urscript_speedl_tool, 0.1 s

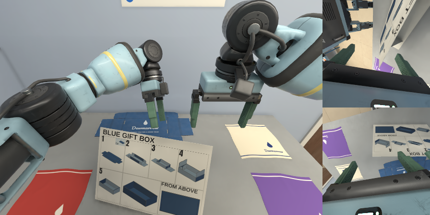R 140 238 278, 0 100 0, -100 0 0, 110. L -8 304 363, 16 83 -53, 19 50 85, 110. Base. Head 0 35. Camera 657, 0 57 82, 100 0 0

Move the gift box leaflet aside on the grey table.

speedl(in_tool([0.000, 0.000, 0.000, 0.00, 0.00, 0.00]), a=5) # right
rq_move(0) # right
speedl(in_tool([0.000, 0.000, 0.000, 0.00, 0.00, 0.00]), a=5) # left
rq_move(0) # left
set_base([0.049, 0.066, -0.10])
set_head([0.00, 0.00])
